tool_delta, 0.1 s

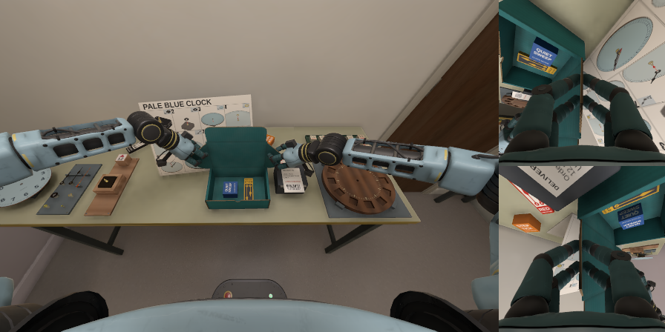R 91 482 414, -58 68 45, -60 1 -80, 0, tips 18 -7 131, 19 6 130, -19 7 130, -19 -7 130. L -178 473 412, 39 87 31, -61 -1 79, 0, tips 19 6 130, 19 -7 130, -19 -8 131, -19 5 130. Base. Head 0 52. Camera 1462, 0 79 61, 100 0 0

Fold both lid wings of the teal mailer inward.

R498513501527499526501t500515492i500478487m500478487r500522488 L497489501482500467500t500485492i500522487m500522488r500481489 B500500500 E500499
